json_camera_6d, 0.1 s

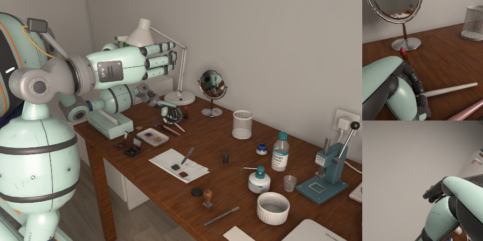R -77 -141 596, 21 -42 88, 98 7 -20, 96, tips 15 -12 123, 21 106 124, 4 106 125, -13 107 122. L -30 21 1418, 29 96 2, -85 26 -46, 0, tips 18 -38 105, 19 -57 106, 6 -44 72, -10 -40 63. Camera 1412, -3 -89 -46
{"right": {"position": [-0.077, -0.141, 0.596], "rotation": [-0.026, -0.904, -0.428, 0.977, 0.068, -0.202], "gripper": 0.096, "thumb": [0.015, -0.012, 0.123], "index": [0.021, 0.106, 0.124], "middle": [0.004, 0.106, 0.125], "ring": [-0.013, 0.107, 0.122]}, "left": {"position": [-0.030, 0.021, 1.418], "rotation": [0.449, -0.116, -0.886, -0.847, 0.262, -0.463], "gripper": 0.000, "thumb": [0.018, -0.038, 0.105], "index": [0.019, -0.057, 0.106], "middle": [0.006, -0.044, 0.072], "ring": [-0.010, -0.040, 0.063]}}

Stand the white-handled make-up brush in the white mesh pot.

{"right": {"position": [-0.081, -0.143, 0.596], "rotation": [-0.035, -0.904, -0.427, 0.977, 0.059, -0.204], "gripper": 0.096, "thumb": [0.015, -0.012, 0.123], "index": [0.021, 0.106, 0.124], "middle": [0.004, 0.106, 0.125], "ring": [-0.013, 0.107, 0.122]}, "left": {"position": [-0.030, 0.014, 1.414], "rotation": [0.451, -0.119, -0.884, -0.845, 0.261, -0.466], "gripper": 0.000, "thumb": [0.018, -0.039, 0.104], "index": [0.019, -0.055, 0.106], "middle": [0.006, -0.044, 0.069], "ring": [-0.010, -0.040, 0.061]}}
